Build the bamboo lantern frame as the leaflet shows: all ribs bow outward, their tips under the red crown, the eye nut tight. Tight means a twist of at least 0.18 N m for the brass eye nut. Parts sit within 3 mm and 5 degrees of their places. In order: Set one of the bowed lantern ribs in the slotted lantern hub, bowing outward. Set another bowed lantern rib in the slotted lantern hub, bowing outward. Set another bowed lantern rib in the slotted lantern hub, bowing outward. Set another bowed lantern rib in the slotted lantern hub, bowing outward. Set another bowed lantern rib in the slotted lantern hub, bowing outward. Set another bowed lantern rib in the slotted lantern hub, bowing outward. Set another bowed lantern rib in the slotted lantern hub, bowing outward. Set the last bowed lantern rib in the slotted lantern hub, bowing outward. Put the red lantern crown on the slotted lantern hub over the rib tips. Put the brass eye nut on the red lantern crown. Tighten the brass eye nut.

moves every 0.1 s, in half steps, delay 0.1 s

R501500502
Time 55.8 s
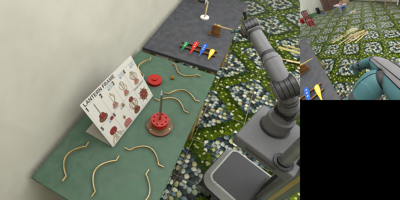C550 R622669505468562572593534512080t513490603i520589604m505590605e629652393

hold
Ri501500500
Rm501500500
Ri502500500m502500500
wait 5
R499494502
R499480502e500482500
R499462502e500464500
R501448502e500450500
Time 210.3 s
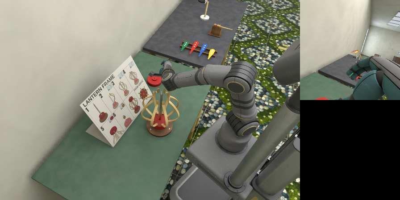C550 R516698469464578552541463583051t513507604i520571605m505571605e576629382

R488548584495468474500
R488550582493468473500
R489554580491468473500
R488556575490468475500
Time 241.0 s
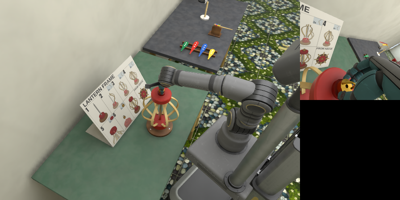C550 R516691426500600500510500600020t512522604i520555605m504554606e584630361

R500500500499620498500
R498500499499620498500
R498500501498616499500
R498500501498584499500
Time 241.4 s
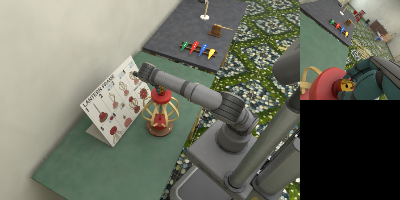C550 R516691426500600501577500564020t512522604i520555605m504554606e561641360

hold
hold
R500500500
hold
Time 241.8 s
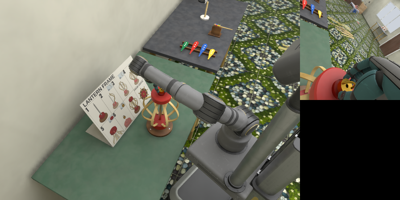C550 R516691426501600500595499531020t512522604i520555605m504555606e552647365

hold
R499498502t503516495i499491497m500491496
Rt501507499i499496499m500496499
R499496502t500499500i500501500m500501500
R499496502499488502500t500499500m500501500
R500496500499450502500t500498500i500502500m500502500e541470480
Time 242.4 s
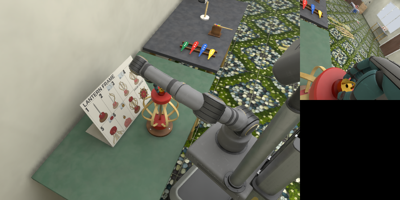C550 R516691426500600500595500532022t512521605i520556605m504556606e552647365

R500496500499410502500t500498500i500502500m500502500
R502496501500382500500t500496500i500504500m500504500e610432470
R501496502502372501500t500496500i500505500m501506499
R501498502502370501500t501497500m501504499
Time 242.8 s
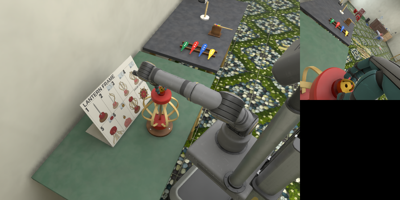C550 R516690425500600500563501578029t512518605i520560605m504560606e563639360

R499502502500370500500i500502500e628450516
R499506502499372498500
R499504502500372500500
R502502501500372500500
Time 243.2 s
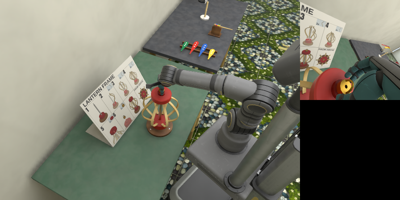C550 R516690425500600499485501599034t513516605i520563605m505563605e587629362

R501500502499374502500
R501498504499378502500
R501500504499382502500
R501500504499382502500
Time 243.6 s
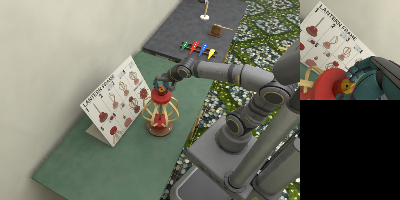C550 R516691425501600499419501558034t513516605i520563605m505563605e601626368

R499498504499380502500
R497498503499376502500
R497496503499374502500
R498496501498372501500
